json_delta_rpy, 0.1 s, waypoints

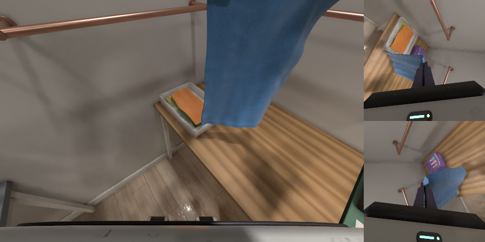R 451 -255 1269, 73 5 -68, -68 10 -72, 4. L 451 -76 1269, 68 -26 -69, 69 -9 72, 3. Base. Head 0 50. Camera 147 1 1278, 64 0 -77, 0 -100 0

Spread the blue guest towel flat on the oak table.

{"right": {"position": {"x": 0.2, "y": -0.4, "z": -0.4}, "rotation": {"roll": -0.1, "pitch": -0.3, "yaw": 0.7}, "grip": 0.00}, "left": {"position": {"x": -0.1, "y": -0.5, "z": -0.2}, "rotation": {"roll": 0.1, "pitch": 0.0, "yaw": -0.1}, "grip": 0.01}, "base": {"forward": 37.4, "left": -2.4, "turn_left": -5.7}}
